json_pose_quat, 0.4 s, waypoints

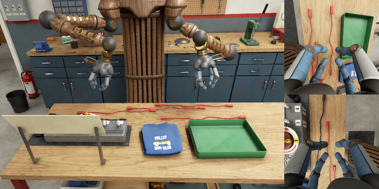R 546 -277 195, 0 -36 -93, -70 67 -26, 41, tips 0 -30 179, 30 0 179, 0 30 179, -30 0 179. L 588 389 209, 26 20 -94, 64 70 32, 42, tips 0 31 179, 31 0 179, 0 -31 179, -31 0 179. Base. Camera 1666 50 787, -86 -4 -51, -3 100 -3
{"right": {"position": [0.546, -0.277, 0.195], "rotation": [0.070, 0.371, -0.910, 0.170], "gripper": 0.041, "thumb": [0.000, -0.030, 0.179], "index": [0.030, 0.000, 0.179], "middle": [0.000, 0.030, 0.179], "ring": [-0.030, 0.000, 0.179]}, "left": {"position": [0.588, 0.389, 0.209], "rotation": [0.088, 0.361, 0.918, 0.141], "gripper": 0.042, "thumb": [0.000, 0.031, 0.179], "index": [0.031, 0.000, 0.179], "middle": [0.000, -0.031, 0.179], "ring": [-0.031, 0.000, 0.179]}, "base": [0.000, 0.000, 0.000]}

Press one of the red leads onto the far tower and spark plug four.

{"right": {"position": [0.546, -0.278, 0.195], "gripper": 0.042, "index": [0.031, 0.000, 0.178], "middle": [0.000, 0.031, 0.178], "ring": [-0.031, 0.000, 0.178]}, "left": {"position": [0.526, 0.373, 0.195], "rotation": [-0.068, 0.382, 0.906, 0.169]}}
